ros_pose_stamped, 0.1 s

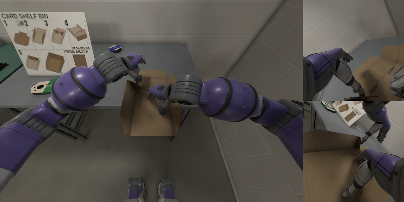R 430 -22 875, 3 2 -100, 82 58 3, 96, tips 15 -12 122, 21 106 124, 4 107 125, -12 107 122. L 574 56 946, 36 -11 -93, -89 27 -38, 96, tips 16 12 123, 21 -106 124, 4 -106 126, -12 -107 122. Base. Head 0 55. Camera 164 0 1276, 58 0 -82, 0 -100 0
right_pose: {position: {x: 0.4298, y: -0.0221, z: 0.8747}, orientation: {x: 0.460, y: 0.888, z: 0.014, w: 0.010}}
right_gripper: {position: 0.0960}
right_thumb: {thumb_x: 0.0150, thumb_y: -0.0122, thumb_z: 0.1224}
right_index: {index_x: 0.0212, index_y: 0.1058, index_z: 0.1242}
right_middle: {middle_x: 0.0036, middle_y: 0.1070, middle_z: 0.1252}
right_ring: {ring_x: -0.0125, ring_y: 0.1067, ring_z: 0.1216}
left_pose: {position: {x: 0.5742, y: 0.0562, z: 0.9465}, orientation: {x: -0.583, y: 0.789, z: -0.156, w: 0.114}}
left_gripper: {position: 0.0960}
left_thumb: {thumb_x: 0.0159, thumb_y: 0.0115, thumb_z: 0.1233}
left_index: {index_x: 0.0211, index_y: -0.1057, index_z: 0.1242}
left_middle: {middle_x: 0.0037, middle_y: -0.1064, middle_z: 0.1257}
left_ring: {ring_x: -0.0125, ring_y: -0.1067, ring_z: 0.1216}
base: {forward: 0.0000, left: 0.0000, turn_left: 0.000}
head: {pan: 0.000, tilt: 0.959}

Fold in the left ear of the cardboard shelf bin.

right_pose: {position: {x: 0.4296, y: -0.0223, z: 0.8626}, orientation: {x: 0.462, y: 0.887, z: 0.008, w: 0.002}}
right_thumb: {thumb_x: 0.0196, thumb_y: -0.0081, thumb_z: 0.1233}
right_index: {index_x: 0.0213, index_y: 0.1054, index_z: 0.1240}
right_middle: {middle_x: 0.0039, middle_y: 0.1084, middle_z: 0.1258}
right_ring: {ring_x: -0.0126, ring_y: 0.1067, ring_z: 0.1216}
left_pose: {position: {x: 0.6131, y: 0.0528, z: 0.9466}, orientation: {x: -0.584, y: 0.789, z: -0.155, w: 0.112}}
left_gripper: {position: 0.0956}
left_thumb: {thumb_x: 0.0163, thumb_y: 0.0130, thumb_z: 0.1227}
left_index: {index_x: 0.0212, index_y: -0.1054, index_z: 0.1240}
left_middle: {middle_x: 0.0037, middle_y: -0.1071, middle_z: 0.1254}
left_ring: {ring_x: -0.0126, ring_y: -0.1069, ring_z: 0.1215}
base: {forward: 0.0000, left: 0.0001, turn_left: 0.000}
